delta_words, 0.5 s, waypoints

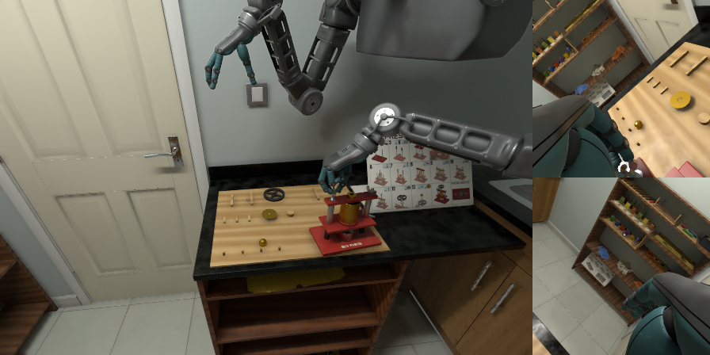R -95 124 724, 0 100 0, -94 0 -35, 96, tips 15 -12 123, 21 106 124, 4 106 125, -13 107 122. L 187 391 584, 0 100 -7, 100 0 1, 9, tips 14 -35 124, 23 -58 125, 7 -60 125, -10 -43 55. Base. Camera 1465, -1 51 86, 100 2 0

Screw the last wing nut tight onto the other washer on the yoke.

R right 0 L left 1 down 14 near 1 tipaway 4 close 9t501490497i499502499m499509496r500500500
